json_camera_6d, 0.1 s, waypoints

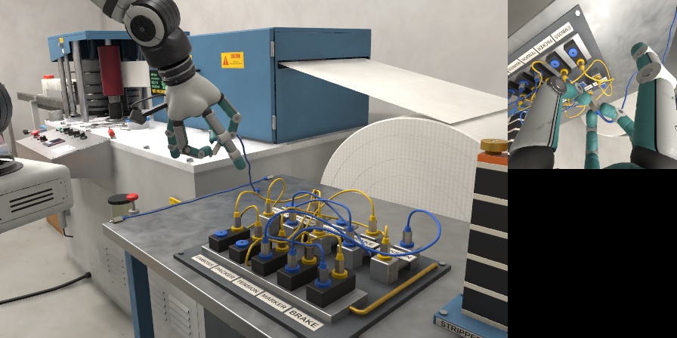R -73 -39 810, 34 78 52, 58 -61 53, 20, tips 0 -17 132, 89 -29 145, 12 15 133, -12 14 133, -89 -29 145. Base. Camera 1189, -3 -97 -26
{"arm": {"position": [-0.073, -0.039, 0.810], "rotation": [-0.737, -0.122, 0.664, 0.583, -0.612, 0.534], "gripper": 0.020, "thumb": [0.000, -0.017, 0.132], "index": [0.089, -0.029, 0.145], "middle": [0.012, 0.015, 0.133], "ring": [-0.012, 0.014, 0.133], "little": [-0.089, -0.029, 0.145]}, "base": [0.000, 0.000, 0.000]}

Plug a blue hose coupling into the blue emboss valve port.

{"arm": {"position": [-0.060, 0.013, 0.814], "rotation": [-0.733, -0.107, 0.672, 0.541, -0.691, 0.480], "gripper": 0.005, "thumb": [0.000, -0.012, 0.129], "index": [0.090, -0.029, 0.145], "middle": [0.004, 0.012, 0.129], "ring": [-0.005, 0.011, 0.129], "little": [-0.089, -0.029, 0.145]}, "base": [0.000, -0.001, 0.000]}
